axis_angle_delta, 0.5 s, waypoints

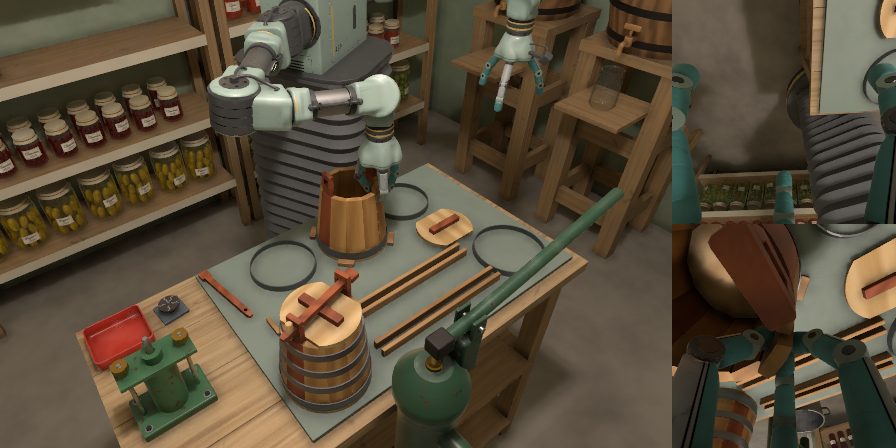R 376 -366 170, 2 0 -100, 100 9 2, 9, tips 0 -17 146, 8 6 144, -9 6 144. L 544 27 276, 0 0 -100, 0 -100 0, 142, tips 0 82 147, 71 -41 147, -71 -41 147. Base. Camera 742 -1198 856, -38 66 -65, 88 47 -4

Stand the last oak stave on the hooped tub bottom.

right position: 0.0 0.0 -1.3; gripper: 1.4; thumb: 0.0 -0.3 0.0; index: 0.3 0.1 0.0; middle: -0.3 0.1 0.0
left position: 0.0 0.0 0.0; rotation: -0.57 -0.81 -0.13 0.1
base: 0.0 0.0 0.0
